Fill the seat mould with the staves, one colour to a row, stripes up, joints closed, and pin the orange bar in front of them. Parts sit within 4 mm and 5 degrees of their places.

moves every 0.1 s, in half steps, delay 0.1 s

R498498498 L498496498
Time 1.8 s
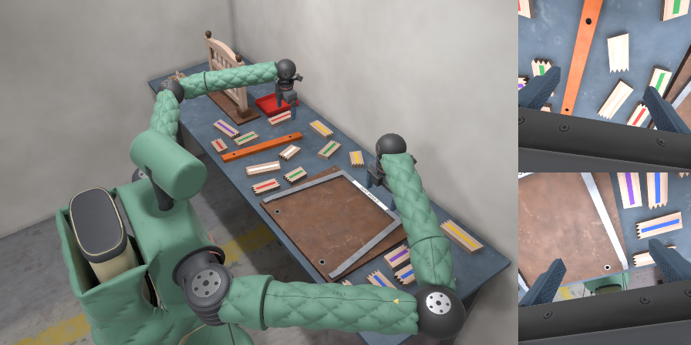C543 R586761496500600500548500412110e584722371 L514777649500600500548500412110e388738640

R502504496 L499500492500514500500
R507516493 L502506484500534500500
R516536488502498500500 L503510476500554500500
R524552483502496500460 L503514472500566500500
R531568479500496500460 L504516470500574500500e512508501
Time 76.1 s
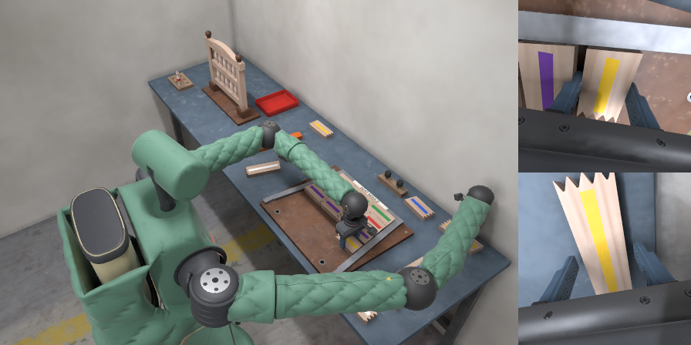C543 R674828503500600500586500552073e588758409 L566825499500600500415500448054e490767599

hold
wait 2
L498498500
hold
R498484500 L496490500
R498464502 L492474497
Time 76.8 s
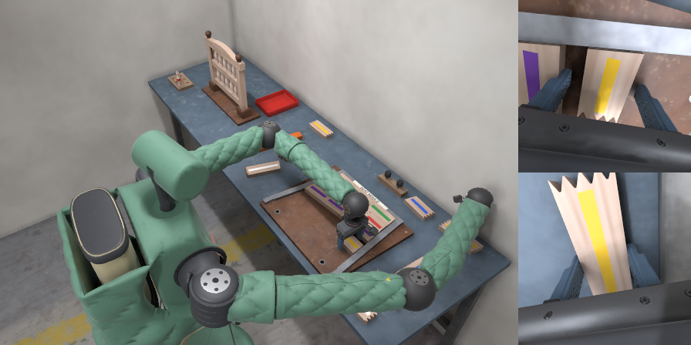C543 R673830503500600500586500552054e588760409 L567825499500600500415500448084e490767599

R489438505500494500500 L490458513
R471418509500482500500 L492448547
R446420518500464500500 L494452586
R416452530500444500500 L493472614
R397482536500430502500 L493492632e426492562
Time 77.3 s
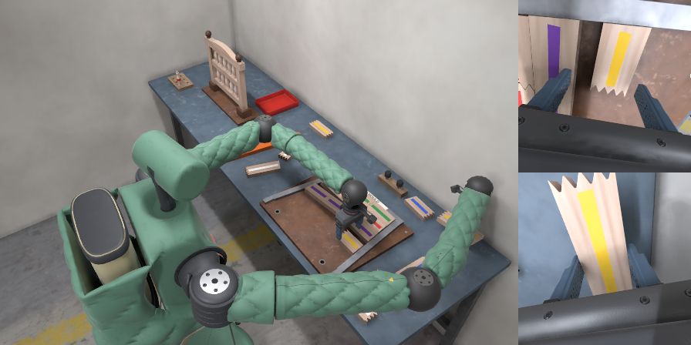C543 R668815505500600500578500563054e588753405 L565816508500600500415500448084e485762605

R393494540500426502500 L492500636e425494558
R391496537500424502500 L494498634e425498552
R391498537500424502500 L493498632e430500544
R393498538502426502500 L491496630e435498539
R391498537502426502500 L493496632e437496535
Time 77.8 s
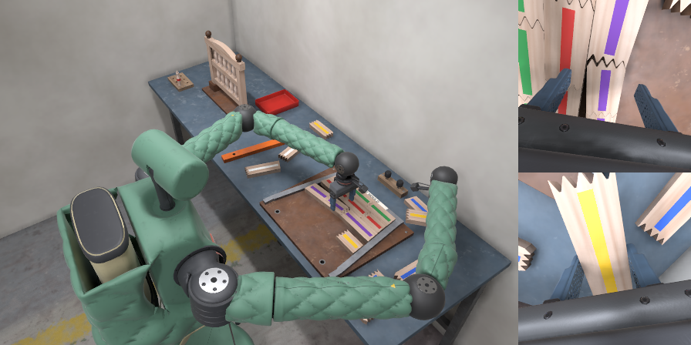C543 R641813514500600499521501598054e589752398 L564815544500600500415500448084e464760621

R393496536500426502500 L493496630500498500489e442498529
R391498537500424502500 L492496634e447496526
R395498538500426500500e499506528 L493498630
R393498536500426500500e500500536 L495496630
R393496536500426502500 L495494630
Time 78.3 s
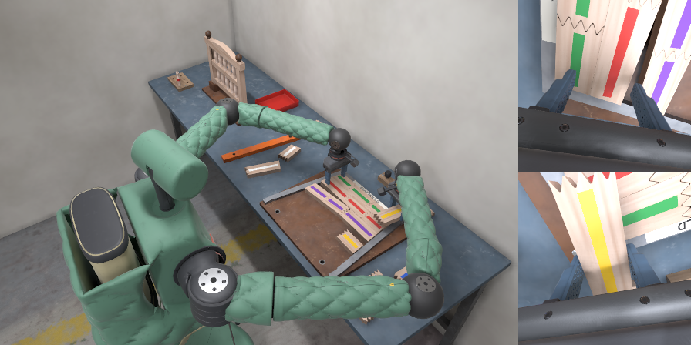C543 R612813525500600500453501588054e589752400 L562815580499600499415499447073e446757630

R395498534500426502500 L493496628
R393496534500424502500 L494496632e477498507
R393496534500426502500 L493498630e487496505
R395496534502426502500 L493496628e492496503
R393498536502426502500 L493496630
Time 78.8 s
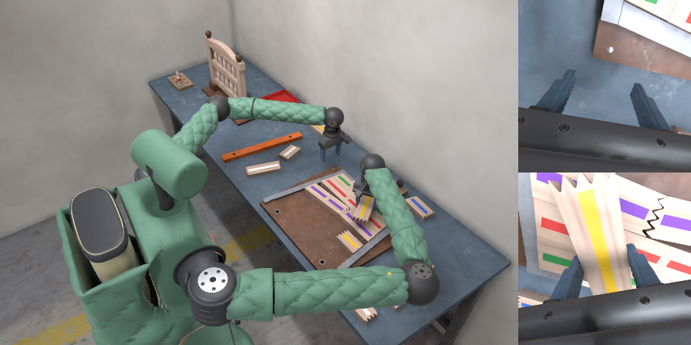C543 R584813535500600499407500538054e588751408 L561815615500600499415499447073e435756634

R397496534500428500500 L495494628
R393496534500426500500 L495496630
R391498534500428502500 L493498628e521500492
R393498536500436502500 L493496624e535500490
R391500536502450500500 L496494620e542500487
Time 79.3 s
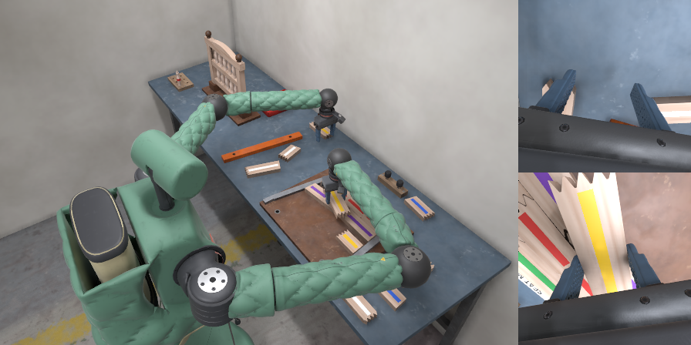C543 R555813545500600499405500470054e587751423 L559815651500600499415499447073e433755635

R396506532502472500500 L495498612
R410508528500490500500 L497494594
R433504520 L498492570
R458502511 L499494542
R482498502 L500494516
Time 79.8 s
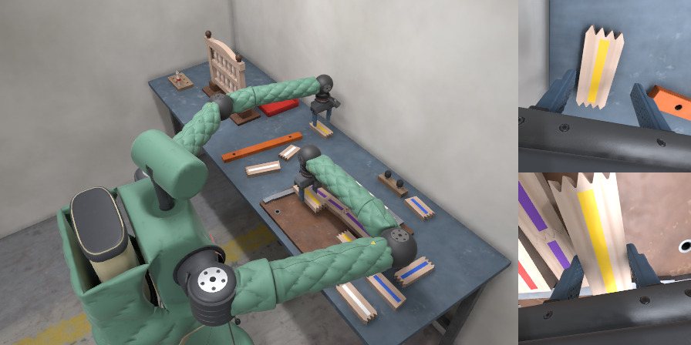C543 R530815553500600499415500447054e582753439 L558815680500600499415499447073e440754633

hold
R498496498
hold
L498498498
hold
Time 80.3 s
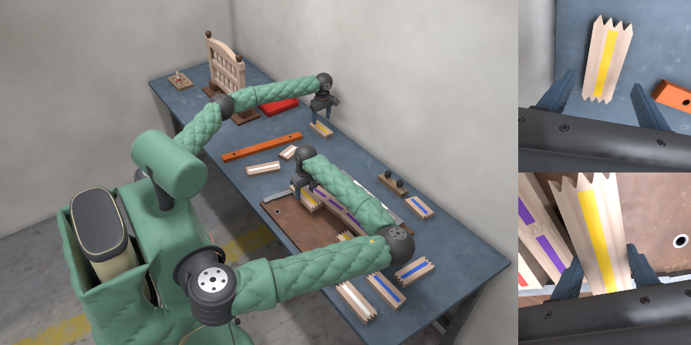C543 R528816554500600500415500448054e582754441 L558815682500600500415500447073e441754632

R503496494 L499496494
hold
hold
hold
R498514496 L500506498
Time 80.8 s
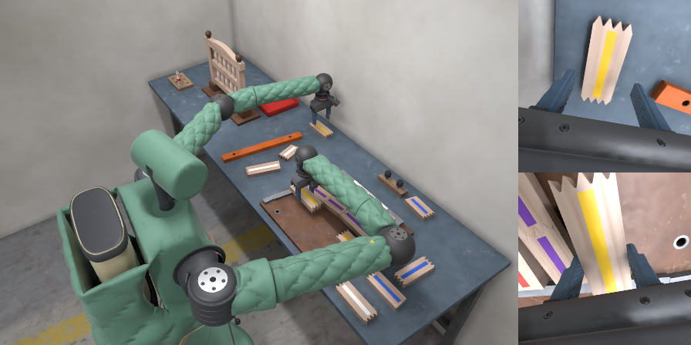C543 R528816554500600500415500448054e582754440 L558815682500600500415500447073e441754632

R499530494 L502518496
R500540496 L502532496
R506538501 L502540496500502498500e532522488
R511526507502498500500 L500544496
R515506512 L500536498
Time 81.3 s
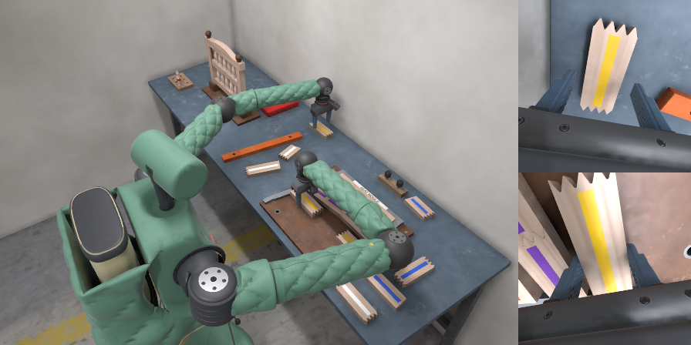C543 R529825554500600499415500448054e582759440 L559823682500600499415500448073e442757632

R513498508 L498526498
R508498503500500500530 L498516498502500500468
R502498500 L498508496
hold
hold
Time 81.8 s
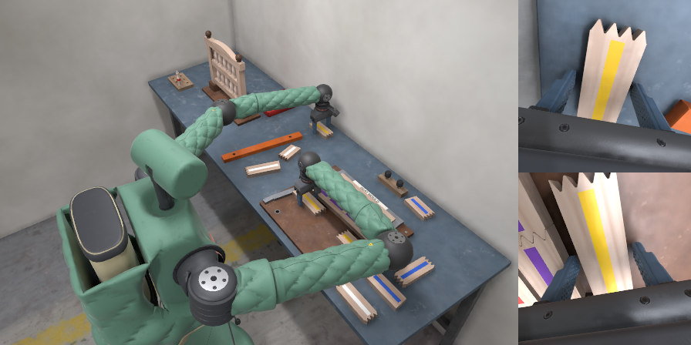C543 R532825556500600500415500447082e581759440 L559830682500600500415500448065e442760631

hold
hold
R498494498 L498490498
R496486496 L498468498
R495474491 L499444494
R500454482 L498424470
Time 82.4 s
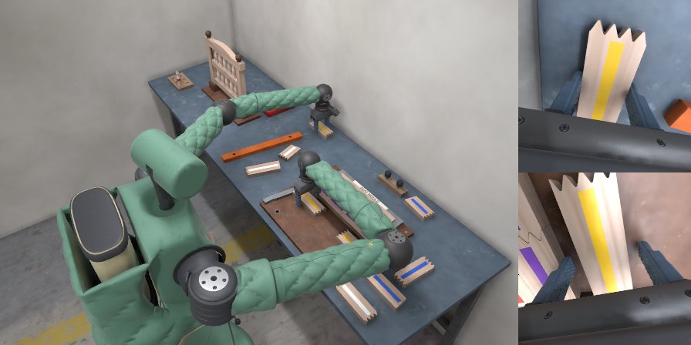C543 R531824556500600500415500447084e582758440 L559826682500600500415500448054e441758632

R512442467 L495418439e495474505
R531458441 L495440403e485486506
R546480417 L495472373e479500506
R556496404 L495494358e483512504
R554500404e517502405 L494498360e496514500
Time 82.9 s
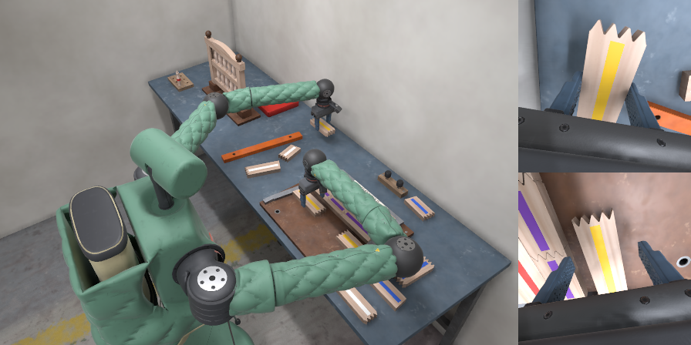C543 R537815544500600500415500447084e586753427 L558813662501600501415501448054e433753635

R554496404e512494399 L493498356e498512500
R551496407500502500489 L492496360e506512497
R552498403 L491500356e513514495
R554496404 L495498356e523512493
R553496406 L495498358e533512490
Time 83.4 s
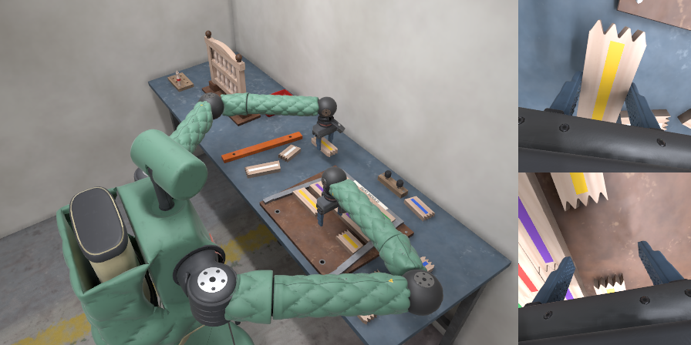C543 R553815516500600501415500448074e589751392 L556813622501600501415501448054e430755636

R551496407 L495500358e538512488
R551498407 L492500360e542512487
R553498406 L493498358
R553496406 L493496358
R554496402 L493498356
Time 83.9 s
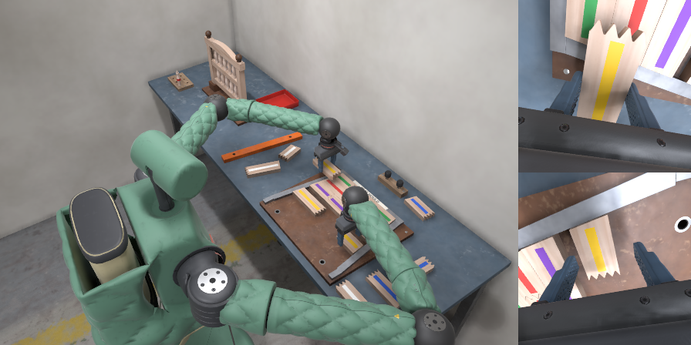C543 R566815494500600501415500448073e585750369 L555813589500600501415501448054e436756634

R549498405e472496412 L494498362e566512473
R551498407e470494416 L494498362e568510472
R551496411e467496422 L492498362e577514465
R546496417e468500430 L491500368e575518463
R543496423e469500438 L492504376e575520459
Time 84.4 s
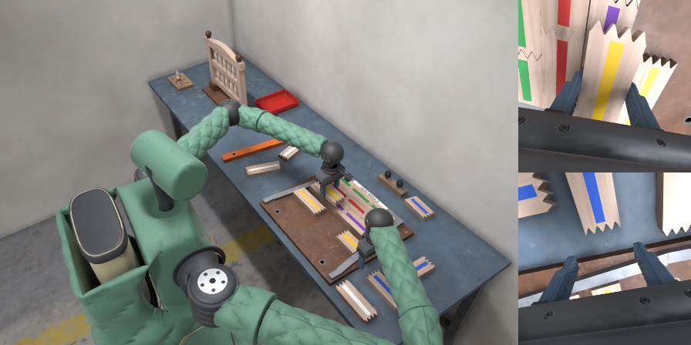C543 R580815468499600501415500448073e576749342 L553813551500600501415501448054e452758627

R538496430e472500446 L493508386e569518460
R528496447e480500465 L494508413e557516464
R518496464 L495506439e541514473
R508496485 L496502469
hold
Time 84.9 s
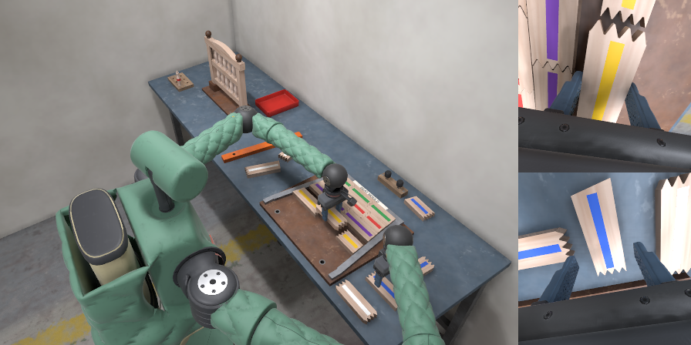C543 R590815451499600501415500448073e569748327 L552816524500600501415500448054e468761618

hold
hold
hold
hold
R496496502 L498496502
L498496504
